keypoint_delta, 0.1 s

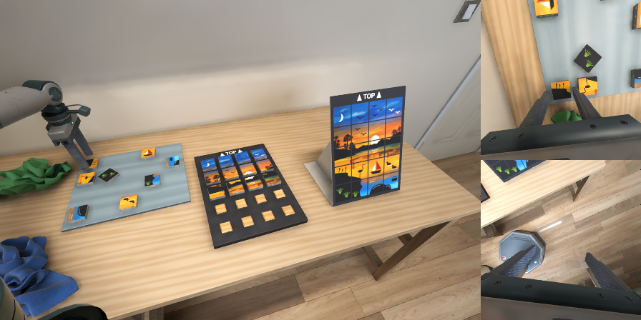R 539 337 101, 0 100 0, 96 0 -29, 128. L -564 563 589, 0 100 0, 28 0 -96, 60. Base. Head 17 44. Camera 612, 0 70 72, 100 0 0

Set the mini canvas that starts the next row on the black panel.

R500500500500500500500500500 L500503500500500500501500500 B500500500
